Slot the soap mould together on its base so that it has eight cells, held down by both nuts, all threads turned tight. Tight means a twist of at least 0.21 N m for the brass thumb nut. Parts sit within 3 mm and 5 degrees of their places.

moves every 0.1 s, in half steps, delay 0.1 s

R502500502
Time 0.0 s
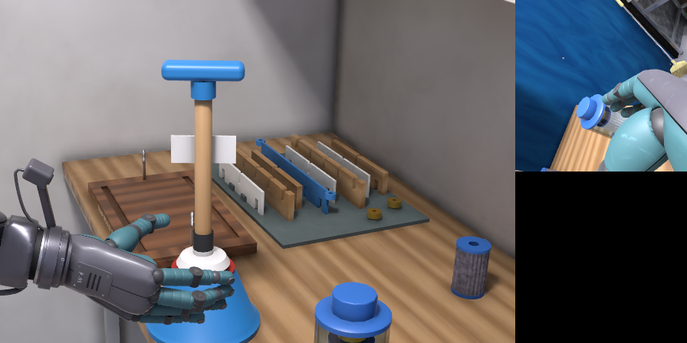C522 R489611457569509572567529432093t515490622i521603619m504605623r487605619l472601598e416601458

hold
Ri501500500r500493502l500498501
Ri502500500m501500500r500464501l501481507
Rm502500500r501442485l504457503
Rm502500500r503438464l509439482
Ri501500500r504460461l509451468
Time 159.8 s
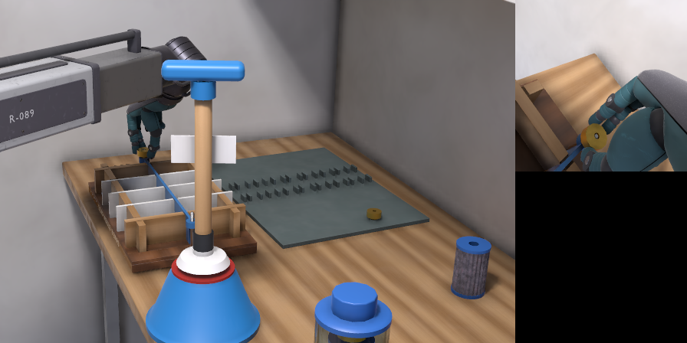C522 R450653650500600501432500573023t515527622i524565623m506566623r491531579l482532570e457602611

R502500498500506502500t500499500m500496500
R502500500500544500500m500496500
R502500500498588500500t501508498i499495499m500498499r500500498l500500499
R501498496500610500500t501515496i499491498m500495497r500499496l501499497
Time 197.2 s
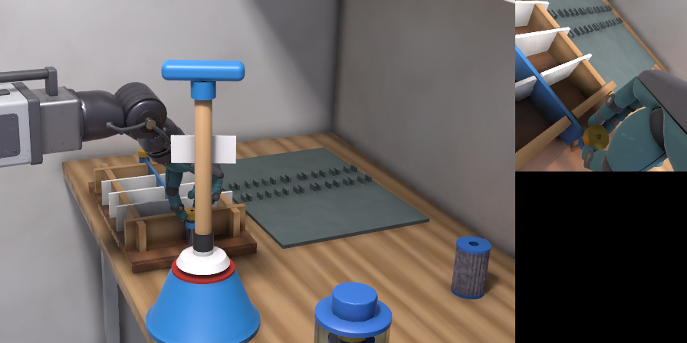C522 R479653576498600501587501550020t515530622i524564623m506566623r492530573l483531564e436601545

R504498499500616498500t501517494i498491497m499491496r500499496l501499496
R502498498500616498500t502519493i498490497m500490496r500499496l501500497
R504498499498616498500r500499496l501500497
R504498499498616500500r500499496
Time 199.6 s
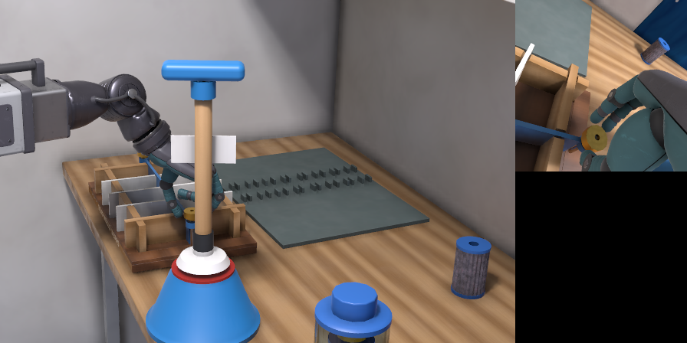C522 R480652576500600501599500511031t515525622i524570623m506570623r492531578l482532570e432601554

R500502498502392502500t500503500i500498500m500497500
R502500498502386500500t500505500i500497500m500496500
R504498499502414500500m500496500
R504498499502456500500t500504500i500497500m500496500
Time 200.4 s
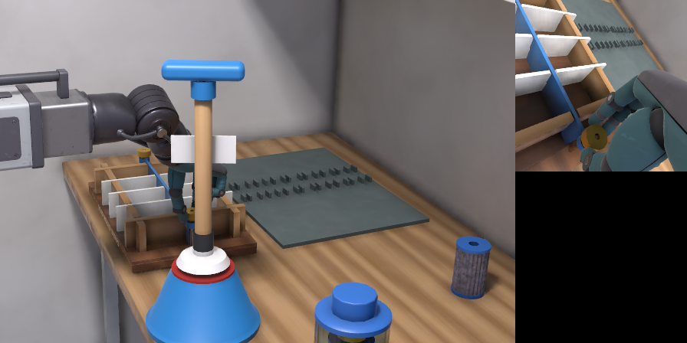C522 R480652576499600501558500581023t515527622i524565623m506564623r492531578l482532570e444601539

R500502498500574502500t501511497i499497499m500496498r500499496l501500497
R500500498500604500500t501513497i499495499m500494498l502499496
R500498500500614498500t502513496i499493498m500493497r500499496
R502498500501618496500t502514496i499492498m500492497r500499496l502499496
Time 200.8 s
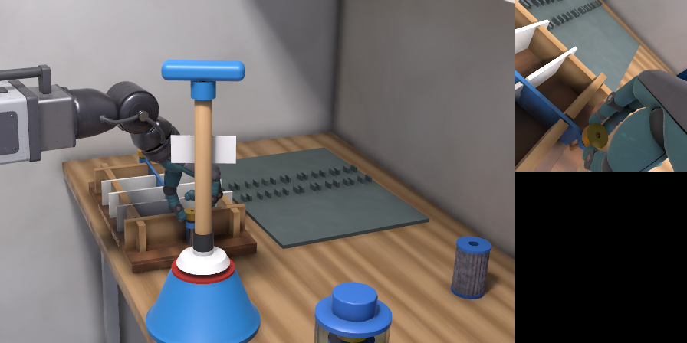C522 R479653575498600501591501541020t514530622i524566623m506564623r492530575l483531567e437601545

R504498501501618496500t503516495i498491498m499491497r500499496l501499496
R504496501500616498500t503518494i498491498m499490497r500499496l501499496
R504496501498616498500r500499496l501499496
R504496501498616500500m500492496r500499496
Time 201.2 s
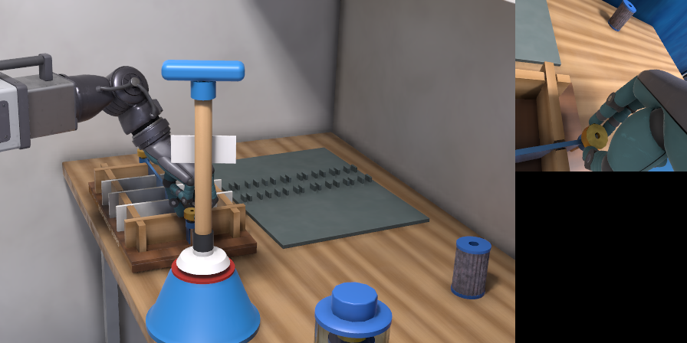C522 R479653575500600502592501461019t514530622i523564623m506563623r492529571l484530562e432602563

R504496501498618500500m500492497
R504496501498588500500t502509497i500496499m500496498r500500499
Rt501500500i500501500m499500500r500501502l500500502
R504498499500482500500t501499500
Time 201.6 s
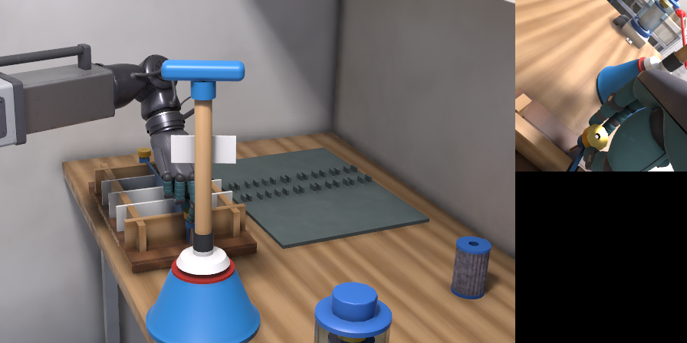C522 R479653576501600501547500412020t513529622i523565623m506564623r492528569l484529560e443602580

R504498499500430500500i500501500m500501500
R502498498498418500500t501500500i500501500
R502498498498436500500t500499500i500502500m501502500
R502500498500454500500t500496500i500504500m500504500
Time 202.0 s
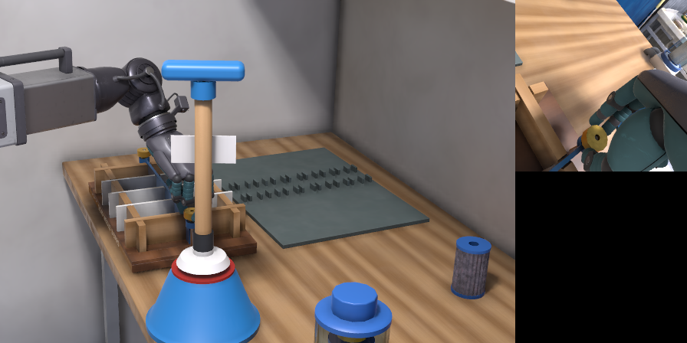C522 R479652576501600500581500442024t514527622i523567623m506566623r492529571l484529561e436601572

R502500498502462498500t500496499i500503500m500504499
R502500498502462498500m500502500
R502500498500462500500t500499500m500502500r500500503l500500503
R502500498500462500500t501501500i500501500r499501503l499502506
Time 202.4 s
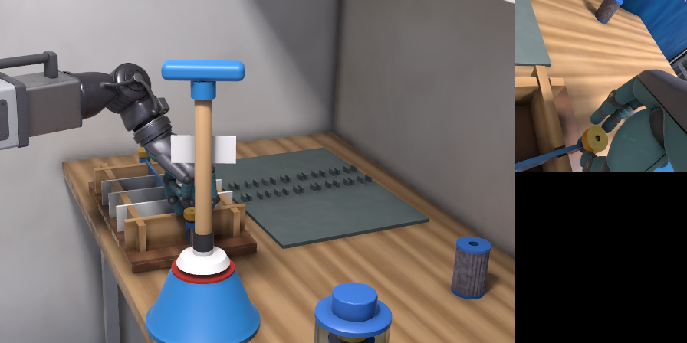C522 R480652576501600501593500463031t514523621i523569623m506569623r492529571l484529561e433601566

R500500498500462500500r499501503
R500500498500462500500t501501500r499501503l499501504
R502500498500464500500r500501503
R502500498502464500500l500501502
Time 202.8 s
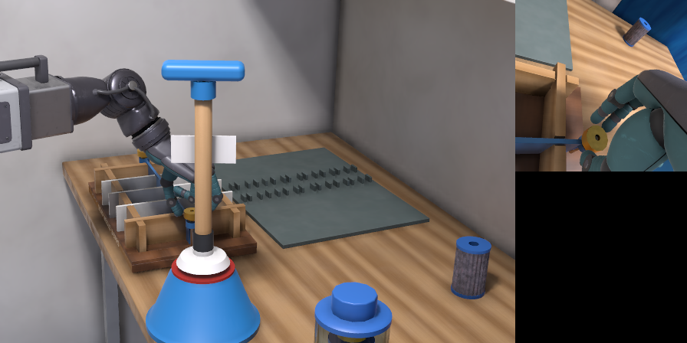C522 R480652576501600501599499490031t515524622i523570623m506570623r491531576l482531567e431601559

R502502498502462500500l500501502
R500502498500442502500l500502503
R500502498500414502500i500501500
R502500498500392502500t500503500i500497500m501496500
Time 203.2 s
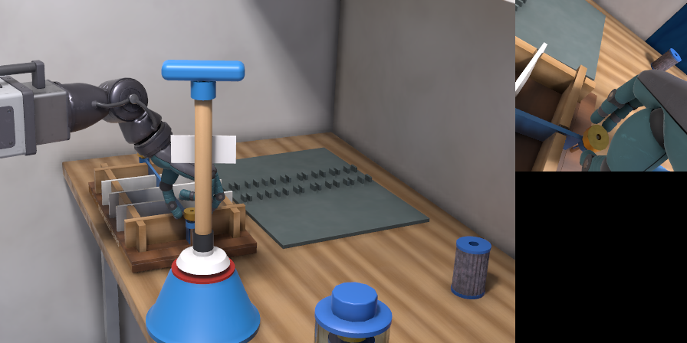C522 R479653576499600501597500526031t515524622i523570623m506570623r491531578l482532569e432602552

R502500498502386500500t500504500i500496500m501495500l500500501
R504498499502414500500t500504500
R502498498502458500500t500504500i500496500m500495500
Rt500501500i500496500m499500500
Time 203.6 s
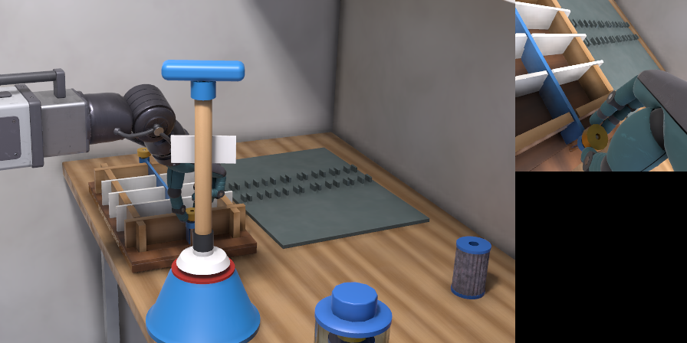C522 R480652576499600500560500580024t515528622i523567623m507566623r491531578l482532570e443601540

R500500500502498502500t500499500i500496500m500501500
Rt500501500i500499500m500498499
Rt501509497i500497499m500494498r500499498l501500499
Rt501511497i499496499m500493498r500499496l501499496
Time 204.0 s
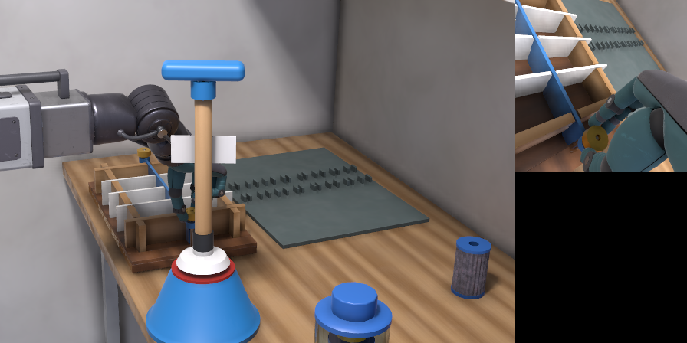C522 R480652576499600501558500582023t515527622i524565623m506566623r491531578l482532570e444601539

R502500498500530500500l502499496
R502500498500574500500t501511497i499495499m500493498r500499496l502499496
R502500498500604500500t501513496i499494498m499492497r500499496l502500496
R502500498500612498500t501515495i499493498m499491496r500499496l501499496
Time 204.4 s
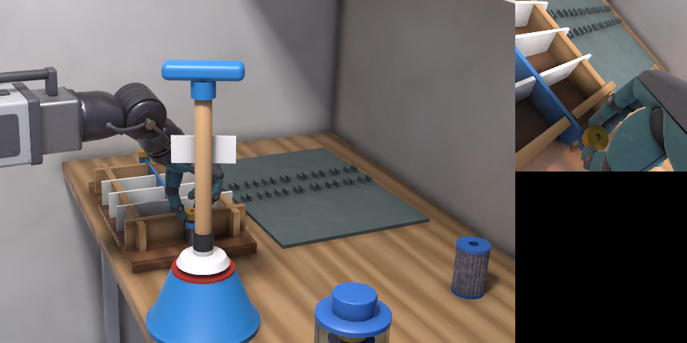C522 R479653576498600501581500558020t515529622i524564623m507565623r492530575l483531565e440601542

R502500498500616498500t501516495i499492498m499489496r500499496l501499496
R502498498498616498500t501518494i499491498r500499496l500499496
R504498499498616500500r500499496
R504498499498616500500r500499496l500500498
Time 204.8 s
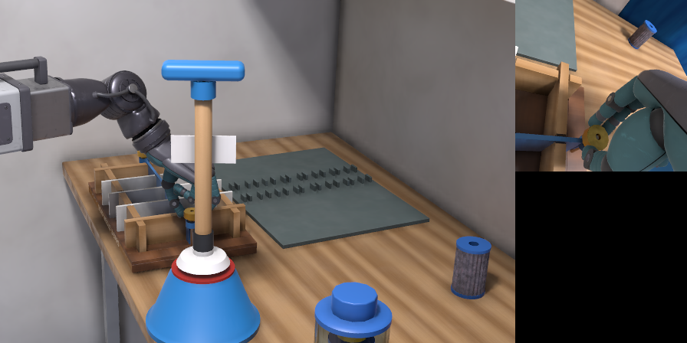C522 R479653576500600502596501471019t515529622i524563623m506564623r492529570l484530560e432602563

R502498498498618500500i498492498r500499496l500501498
R502498498498616500500i499493498
R502498498498586500500t501509497i499497499m500495498r500500499l501500500
Rt501500500i501500500m500501500r500501502l500500501
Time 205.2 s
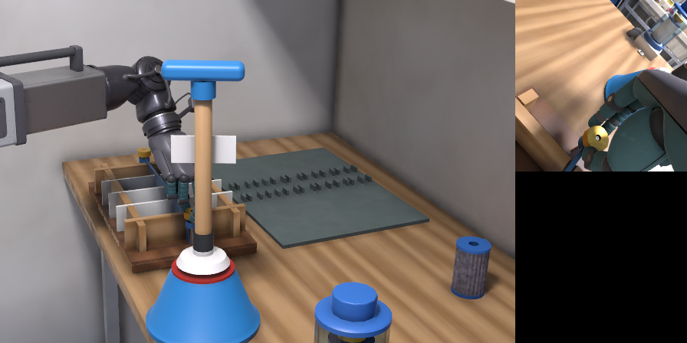C522 R480653576502600501554500416019t514529622i524563622m506564623r492528567l483531557e440602578

R502498498500480502500t501499500i500501500
R502500498500430502500i500501500l500500501
R503500496498418502500t500499500i500501500m500501500
R501498496498436500500i500502500m500502500
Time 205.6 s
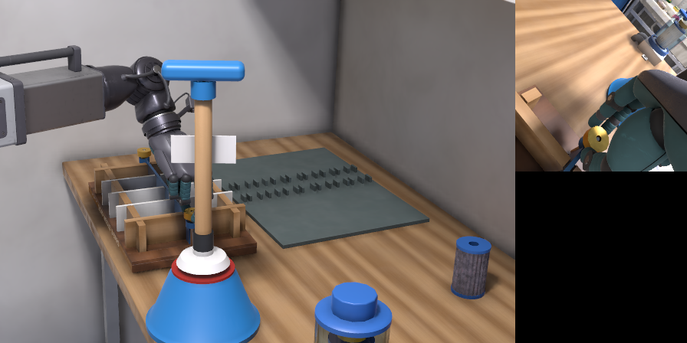C522 R480653576501600501575500434024t516526622i524564622m506566623r492529569l483530559e437602574

R502500498500454500500t499497499i500504500m500504500
R502500500502460500500t499498499
R502500500502460500500
R500500498500462500500t499500500i500502500m500501500r500500503l500500504
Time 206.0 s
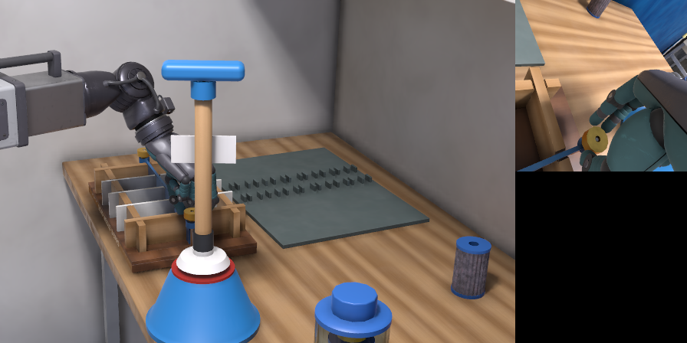C522 R480653576501600501590500457030t515524621i524567622m506569623r492529569l483530559e434602568

R500502498500444500500t500501501m500501500r500501504l500499505
R500502498500414502500i500502501r499502505l499501508
R500500498500392502500r499502505l499501505
R502500498502386500500t500501500i500501500m500499500r499502505l499503507
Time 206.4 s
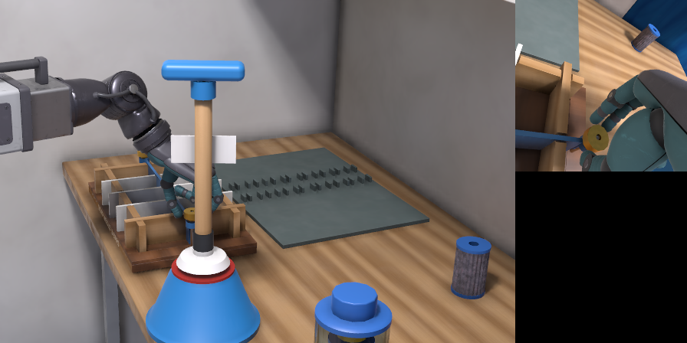C522 R479653576499600500600501504031t515524622i524570623m506570623r492530574l483530565e432602558

R502500498502384500500t500504500i500497500m500496500
R503500496502386500500t500506500i500494500m500495500
R504498499504414501500t500506500m500495500
R504498501504456501500t500502500i500493499m500495500
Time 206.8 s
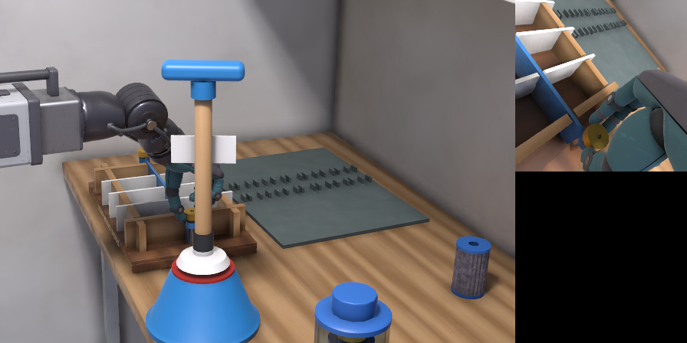C522 R480653575499600500566501575024t515528622i524566623m506566623r491532578l482532570e440601542

Rt500500499i500498500m500495500
Rm500494500
Rt501509498i499497500m500498499
R500500498500528502500t502516496i498493499m500496498r501499496l501499498
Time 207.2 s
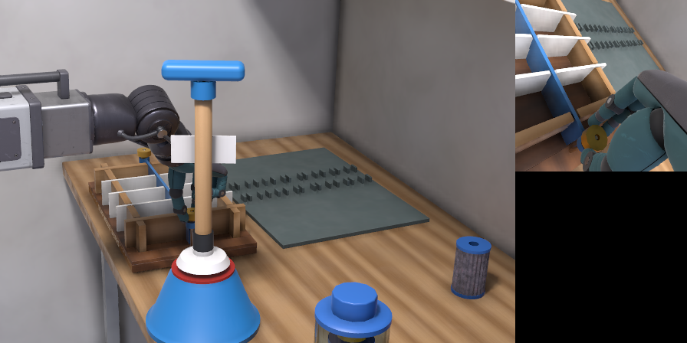C522 R480653576499600501558500581022t515526622i524565623m506563624r491532578l482533570e444602539

R500502498500572502500t502518495i498492498m500494496l502499496
R500500498500604500500i499491498m500493496r500499496
R502500500500616498500t503518494i499490498m500491496r500499496l502499496
R502498500500618498500t503519493i498488497m499490496r500499496l501499496
